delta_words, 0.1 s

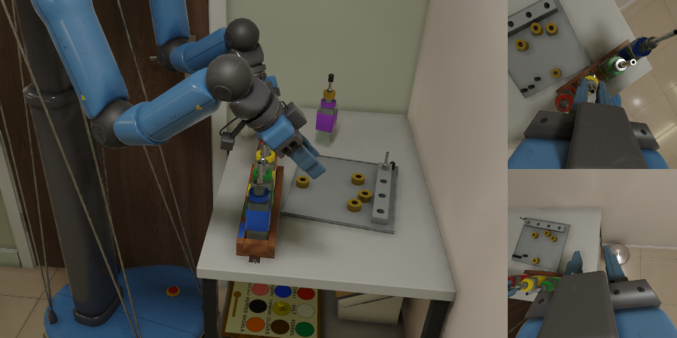R 116 516 828, 66 74 8, 12 0 -99, 42. L 42 606 1096, 26 91 -33, -78 0 -63, 19. Base. Camera 807, 1 54 84, 100 -2 0

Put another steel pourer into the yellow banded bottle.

R right 0 L right 0 tipaway 0 open 7 B500500500
